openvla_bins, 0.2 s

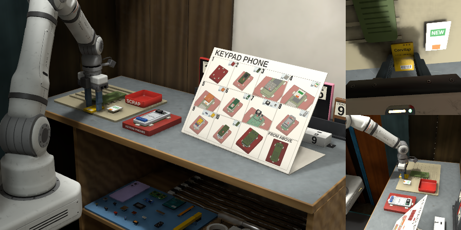R -286 -34 1906, -1 94 35, 76 23 -60, 43. Camera 665, 1 -94 -35

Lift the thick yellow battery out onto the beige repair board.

128 129 128 128 130 127 134
